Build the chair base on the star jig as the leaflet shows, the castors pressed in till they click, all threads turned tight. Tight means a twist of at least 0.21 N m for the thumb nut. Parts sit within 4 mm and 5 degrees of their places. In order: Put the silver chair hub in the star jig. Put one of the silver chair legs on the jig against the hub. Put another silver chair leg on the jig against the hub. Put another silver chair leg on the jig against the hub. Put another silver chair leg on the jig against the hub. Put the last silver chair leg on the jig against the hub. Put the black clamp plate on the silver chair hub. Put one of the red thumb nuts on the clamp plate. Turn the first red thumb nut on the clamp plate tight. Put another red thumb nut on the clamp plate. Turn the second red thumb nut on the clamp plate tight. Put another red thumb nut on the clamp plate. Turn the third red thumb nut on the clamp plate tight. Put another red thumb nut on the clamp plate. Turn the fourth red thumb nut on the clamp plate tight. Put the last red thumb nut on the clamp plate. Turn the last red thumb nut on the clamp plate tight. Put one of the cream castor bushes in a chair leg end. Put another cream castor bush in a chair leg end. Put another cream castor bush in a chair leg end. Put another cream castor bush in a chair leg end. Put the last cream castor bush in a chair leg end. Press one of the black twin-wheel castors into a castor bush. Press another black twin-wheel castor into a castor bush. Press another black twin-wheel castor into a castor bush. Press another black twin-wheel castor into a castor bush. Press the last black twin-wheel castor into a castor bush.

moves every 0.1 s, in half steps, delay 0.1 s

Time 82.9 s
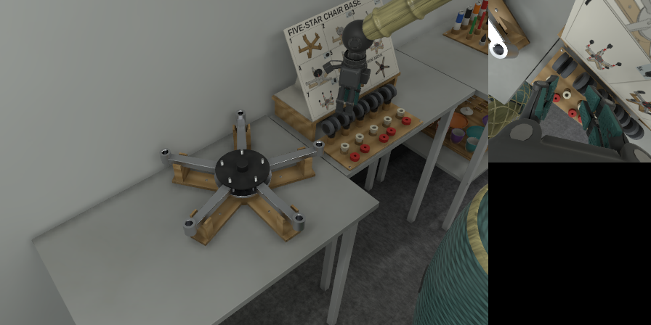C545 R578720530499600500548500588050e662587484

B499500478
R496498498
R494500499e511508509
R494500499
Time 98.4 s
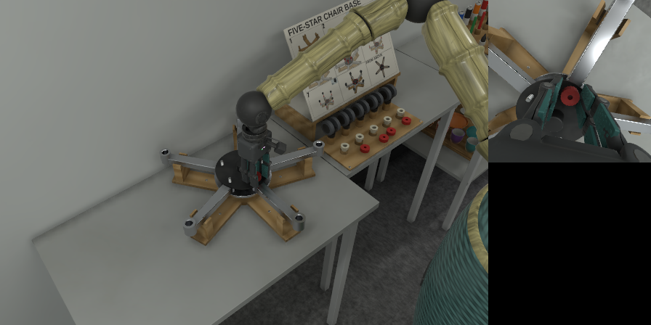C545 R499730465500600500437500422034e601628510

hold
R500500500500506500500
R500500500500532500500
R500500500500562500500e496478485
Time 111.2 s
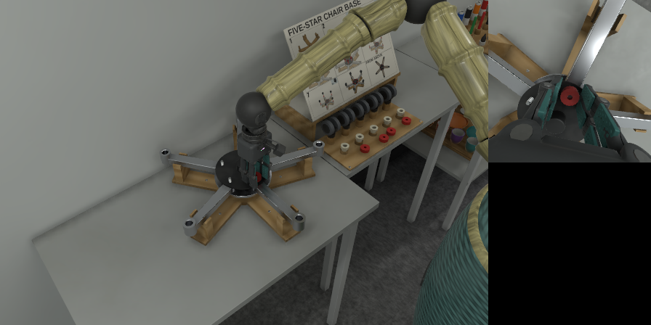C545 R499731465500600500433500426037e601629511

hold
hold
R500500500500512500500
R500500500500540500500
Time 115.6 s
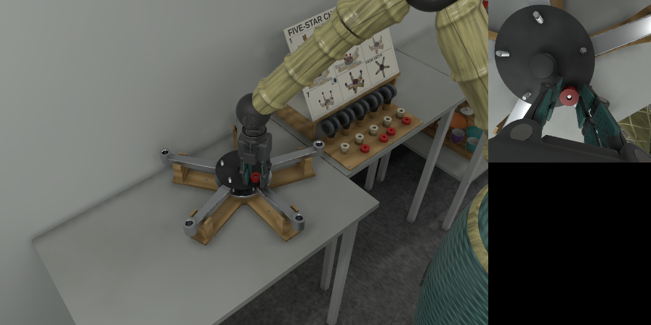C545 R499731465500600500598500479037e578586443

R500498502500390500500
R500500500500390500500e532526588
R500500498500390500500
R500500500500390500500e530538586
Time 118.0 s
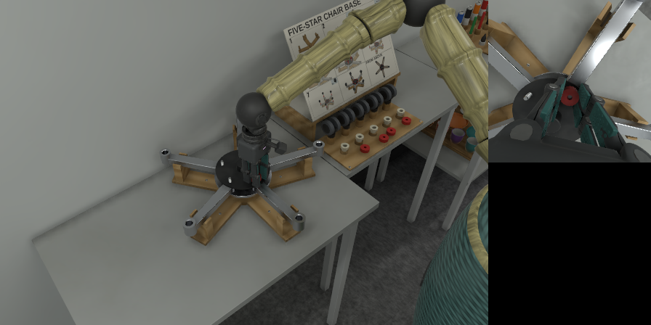C545 R499731465500600500440500420025e601631512

R500500500500532500500
R500500500500562500500
R500500500500586500500e496472483
R500500500500600500500
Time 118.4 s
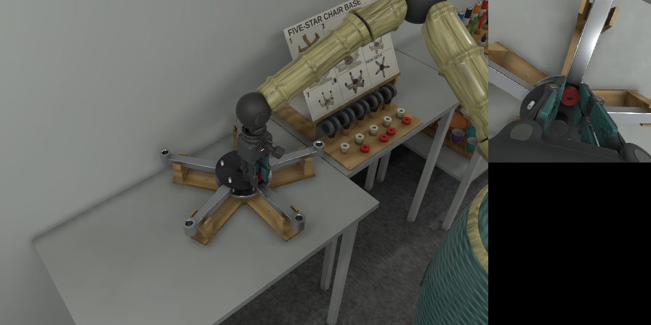C545 R499731465500600500418500443025e601628510

R500500500500604500500e493462473
R500500500500606500500
R500502500500606500500e492456465
R500502500500606500500
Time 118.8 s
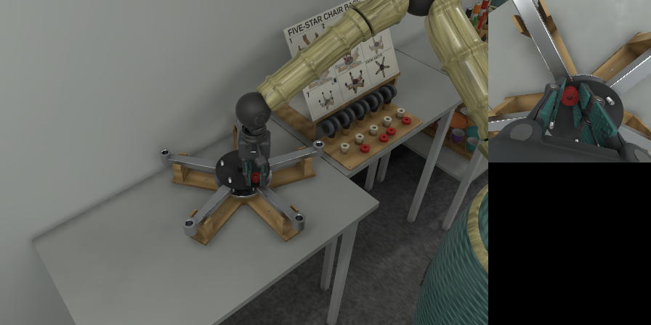C545 R499731465501600500402501519025e599620504

R500502500500606500500e489456460
R500502500500606500500
R500502500500606500500e486454450
R500502500502606500500
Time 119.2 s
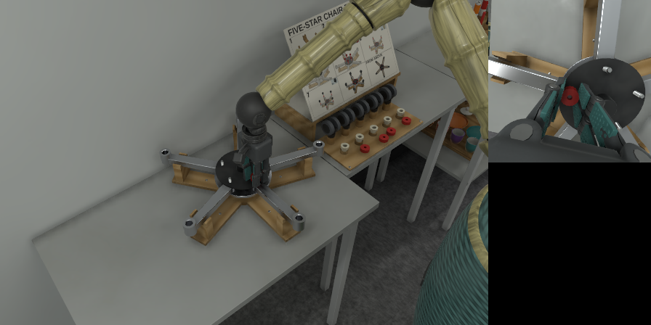C545 R499731465500600499446501584025e597610495

R500502500500604500500e481454441
R500502500500604500500e479456439
R500504500500606500500
R500504500500606500500e474460428
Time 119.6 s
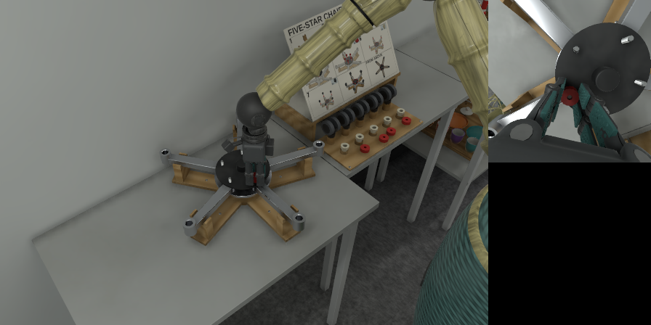C545 R499731465500600500524500597025e593600483

R500504500500606498500
R500504500500604498500e471466424
R500504498500606498500
R500504498500606498500
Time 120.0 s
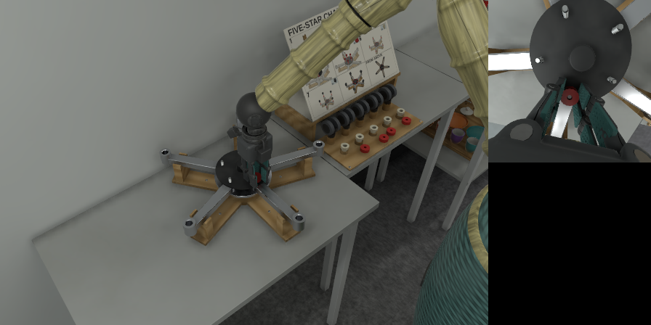C545 R499731465500600500587500550025e587592467

R500504498500606498500e465478417
R502506498502602498500
R502506500502590498500
R502506498500576498500e473494440
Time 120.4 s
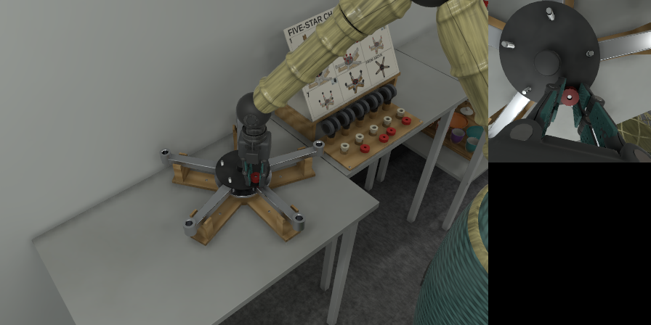C545 R499731465500600500595500467025e579586445

R502506498500546500500
hold
hold
R502504498500538498500
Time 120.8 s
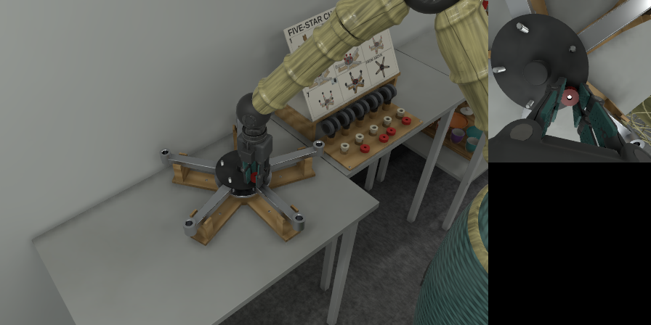C545 R499731465500600500586500449024e578585441

R502504498500568498500
R500504498502550500500
hold
R502504500500506500500
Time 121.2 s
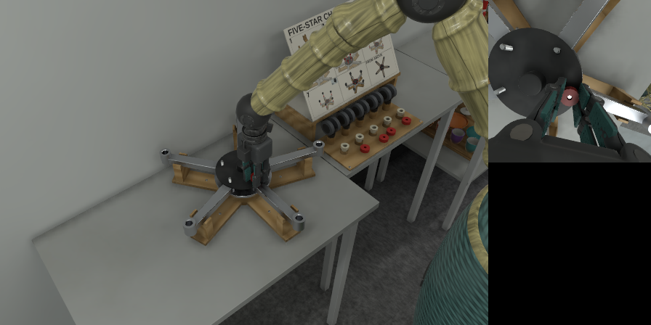C545 R499731465500600500566500425024e574585433

hold
R502504498500502500514
hold
hold
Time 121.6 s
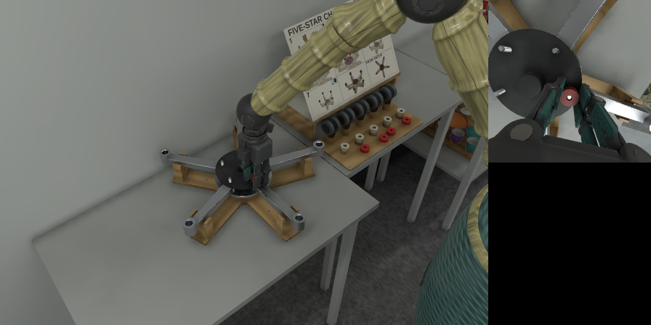C545 R499731465500600500565500424035e574585432

hold
hold
hold
R500480500e513494506
R506462503498496498500
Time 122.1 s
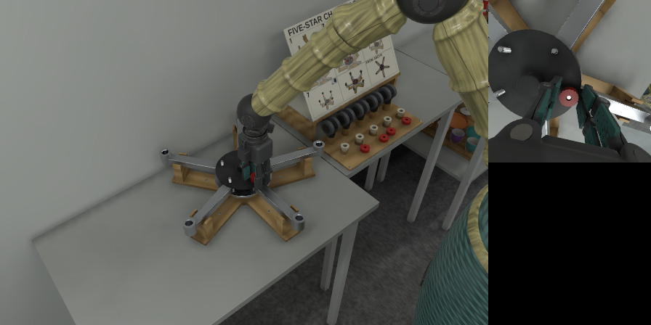C545 R499731465500600501564501423038e574585432

R534466518498484500500
R566484536500470500500
R589496551500460500500
R600498556500456500500e582480570
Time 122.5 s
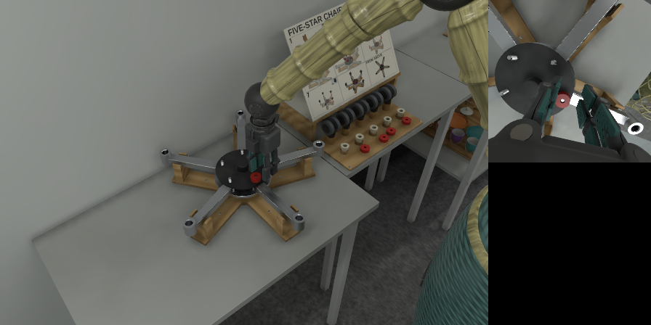C545 R506726469500600500573500432038e583581437

R604500555500454498500e588484573
R602500554500454498500e589488569
R602500554500456498500e593492565
R602498556500456498500
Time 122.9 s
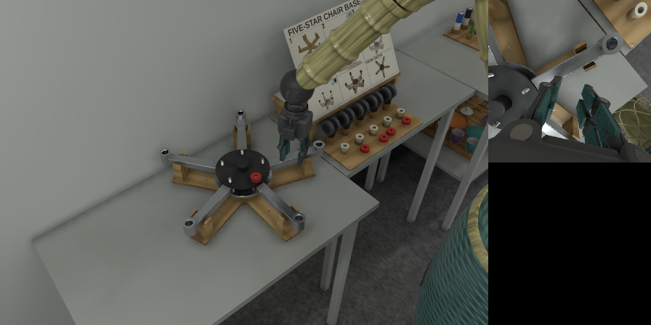C545 R531725483500600500593500464038e608576456

R604498557500454500500
R602500556502454500500
R602500556502454498500e607508551
R602498556500456496500e611514549
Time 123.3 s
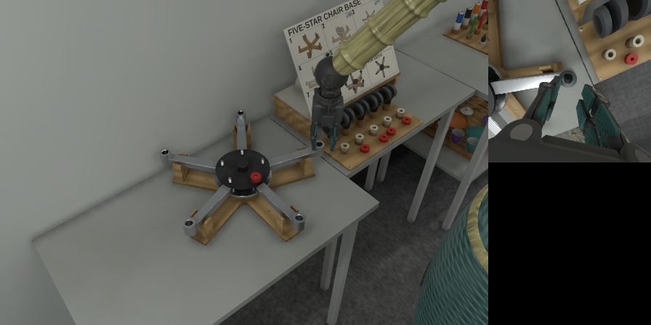C545 R551725494499600500600501493038e625576465

R602500556500456498500e614518544
R600504556502456498500e610522539
R591518551502460498500
R577536543502466498500
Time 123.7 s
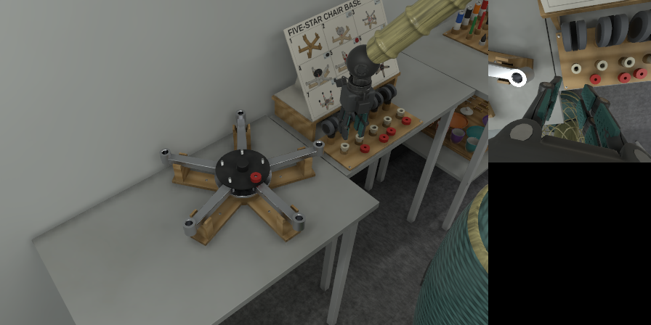C545 R573726506499600499596501527038e652581476

R555556531502476498500
R532562518500484498500e492526535
R515556510e476522531
R507546505502498498500e471514523
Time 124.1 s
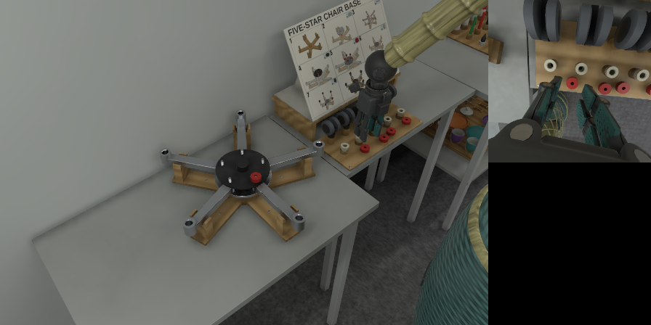C545 R586737513499600499589501545038e659587485

R502524500e479506510
R500506498e492500501
Re498498498
R500498500
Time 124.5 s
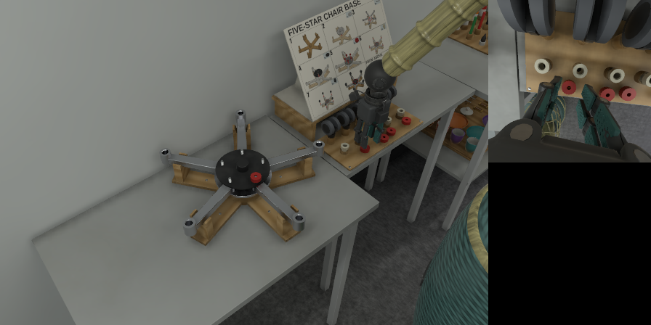C545 R587743513500600500589500546038e656589488

R500504500
R498522500
R498540498
R498544498
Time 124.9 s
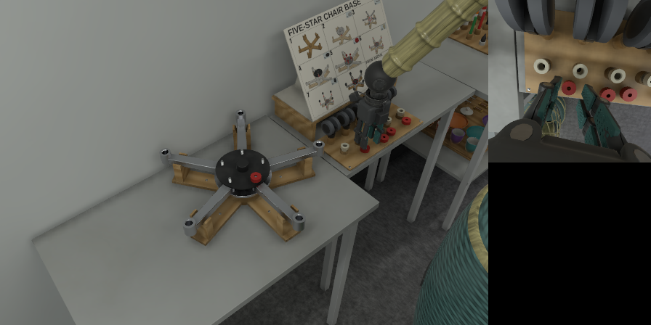C545 R587745513500600500589500546038e654590488

R500538500
R500520500
R500506498
hold
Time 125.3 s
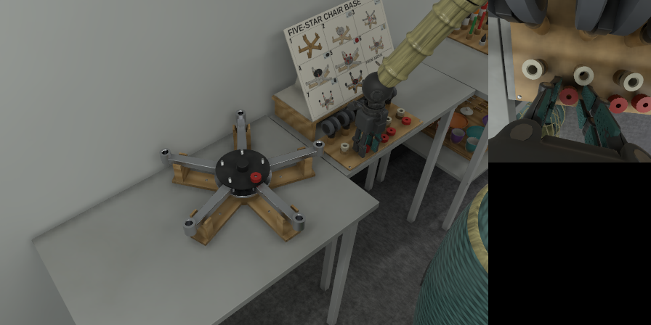C545 R587753513500600500589500546038e646592492

R500498498500500500478
hold
hold
hold
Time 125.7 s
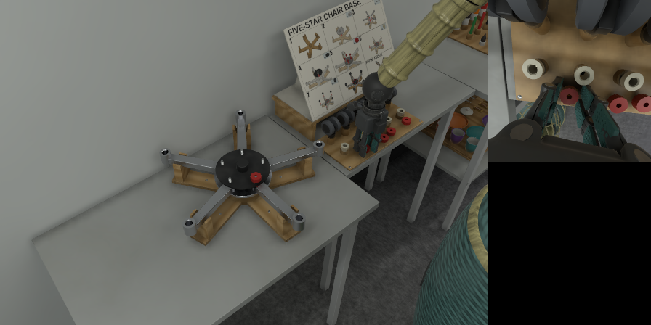C545 R587753513500600500589500546027e646592492

hold
hold
R500476500e527494493
R498448500500498500500e550486482
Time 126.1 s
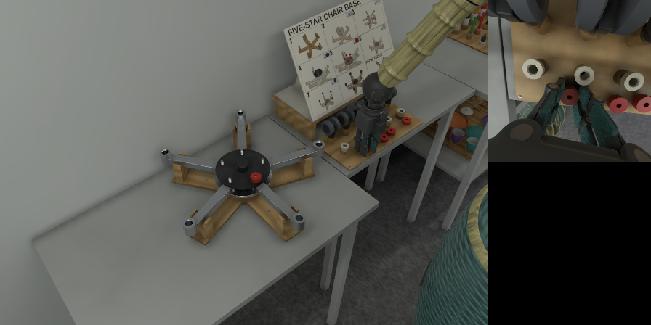C545 R587753513500600500589500546025e646592492

R496418498500494500500e566478468
R489404495500486500500e573478464
R467408490500460498500e566496486
R447424488500434498500
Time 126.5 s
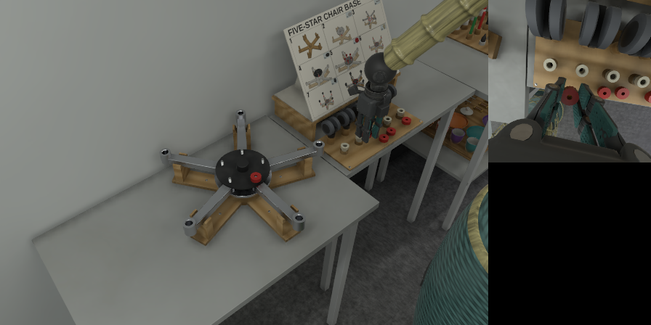C545 R585734512500600500584500554025e660588485

R435454488500420498500
R431476486498416500500e504544549
R429492484498416500500e491550557
R431498484500416502500e480546554
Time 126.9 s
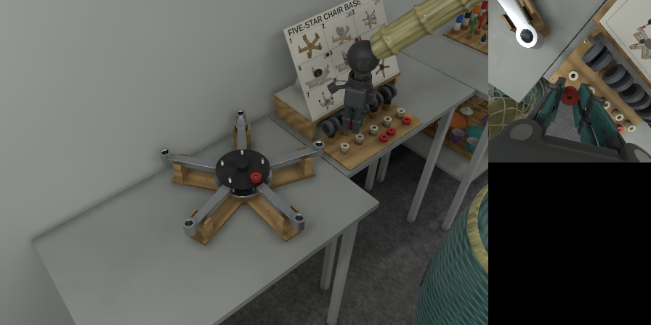C545 R571725509501600500538500592025e665593491

R431500486500416502500e472542547
R431500484500414502500e467542544
R431500484500416502500e463540540
R433500484500416502500e460538535
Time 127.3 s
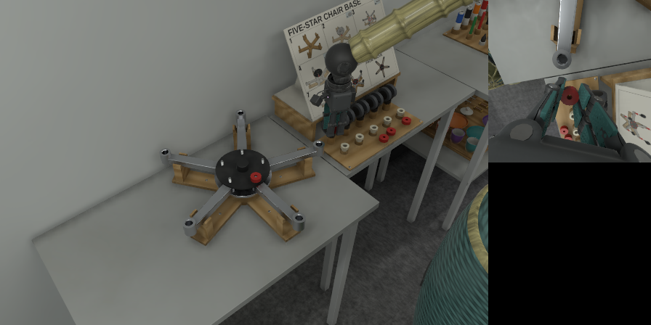C545 R554725506501600500467501594025e656605503

R433500484500416500500e456538533
R431500484500416502500e452536531
R431500484500414502500e449532526
R431500484500416502500e447530522
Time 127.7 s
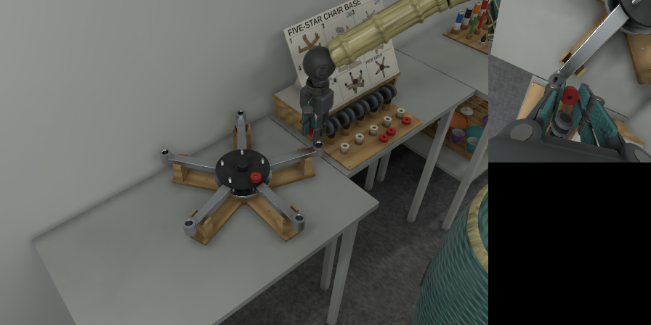C545 R541725503501600500422501562025e648610508

R432500482500416502500e447530520
R432500482500416502500e448532518
R433500484500416502500e446530514
R433500486500416502500e444530512
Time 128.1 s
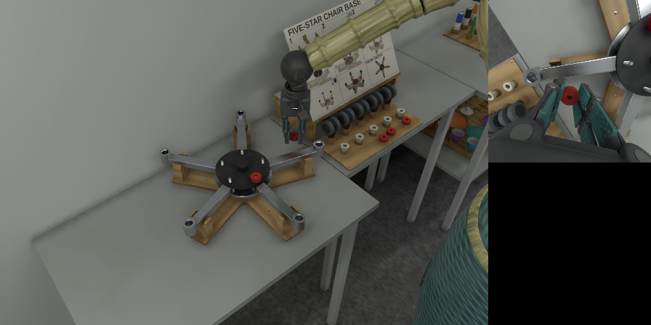C545 R526725499501600499400501503025e636617513

R433500486502416500500e444530510
R431500484502416502500e443530507
R432500482500416502500e443530505
R433498484500416502500e443530505
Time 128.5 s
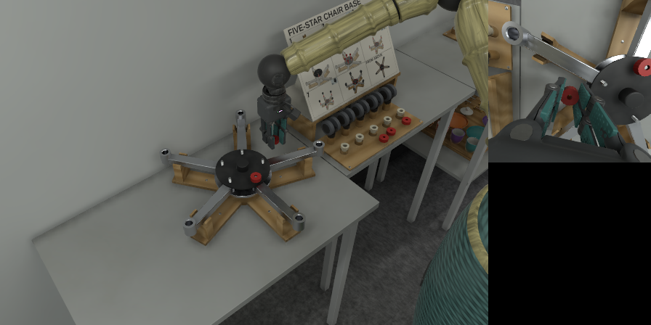C545 R511725496500600500419500442025e623623514

R435500484500418500500e445528502
R437500485500420500500e446528500
R447502488500434502500e456526499
R461500491500452502500e470518498
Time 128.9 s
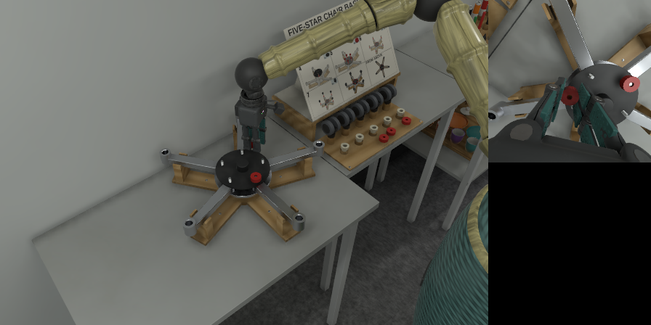C545 R497725493501600499467500406025e610630515

R481498494500474502500e484510500
Re496504502
hold
hold
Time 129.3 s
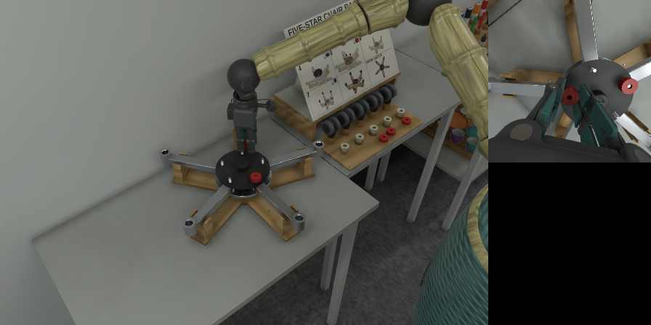C545 R493725492500600499483499401025e606632515

R484500502
R471504503
R478510501500500498500
R492512501
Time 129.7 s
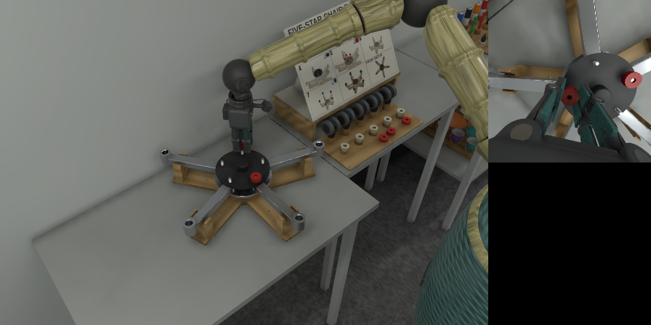C545 R489726493500600499483499402025e603633514

R500520500
R502524500
R500518498
R500506498
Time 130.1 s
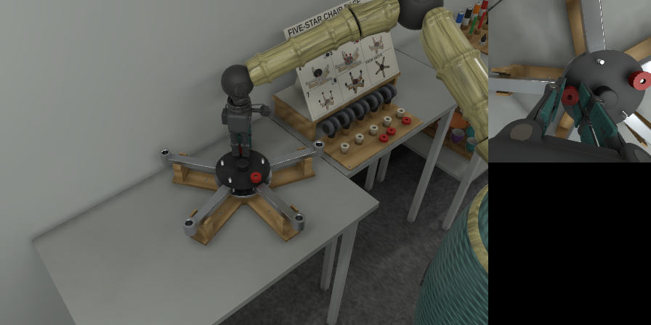C545 R489730493501600499483500402025e601634514

hold
hold
R500506500500534500500
R500506500500570500500e497484490
R500506498500592500500
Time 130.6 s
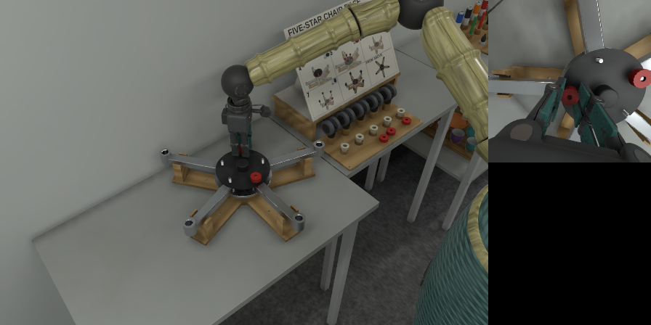C545 R489730493501600499473500404025e601633513

R500506498500604500500
R500506498500608500500e489468477
R500506498500608500500
R500506498498608500500
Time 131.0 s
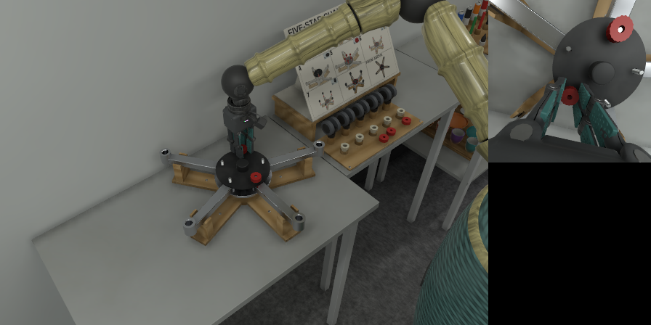C545 R489730493500600500415500448025e599627509

R500506498500610500500e484462466
R500506498500612498500
R500506498498614500500
R500506498500616498500
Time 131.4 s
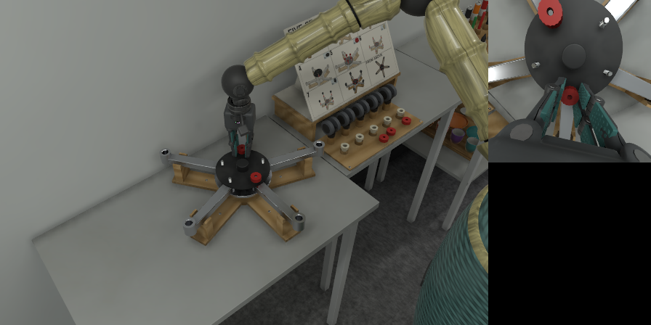C545 R489730493500600499407500537025e595615499

R500506498500616498500e472458448
R500506498500614498500
R500506498500614498500
R498506498500616498500e465462435
